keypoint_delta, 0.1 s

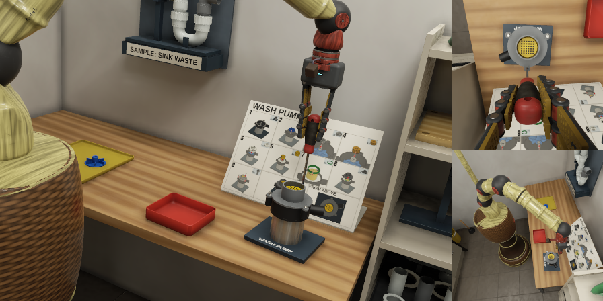R 257 372 1171, 0 100 0, -88 0 48, 30. Base. Camera 666, 4 36 93, 99 -11 0

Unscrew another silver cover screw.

R498502499497500524504500474 B500500500
